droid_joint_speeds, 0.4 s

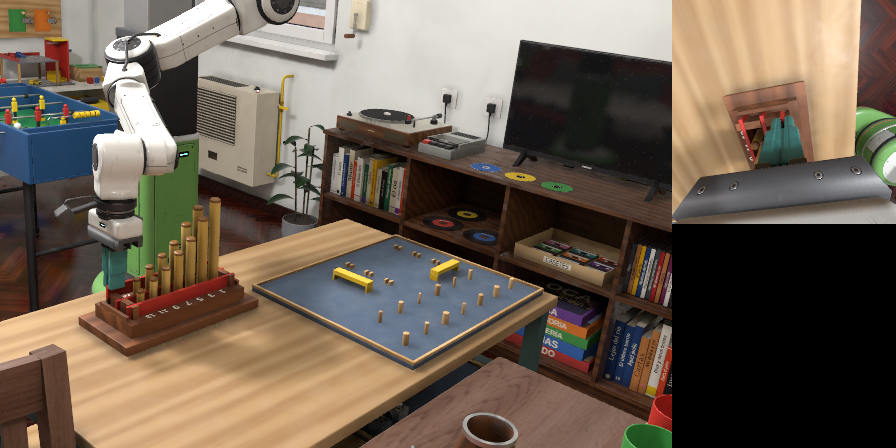R joints 100 69 -102 74 70 -72 -110, 563 -558 93, 0 -4 -100, -100 0 0, 5. Torso joints 542. Base. Camera 1621 -1225 658, -61 72 -33, 74 66 8

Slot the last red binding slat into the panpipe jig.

[-0.02, -0.02, -0.02, -0.05, -0.01, 0.03, -0.01, 1.00, 0.000, 0.000, 0.000, 0.000]
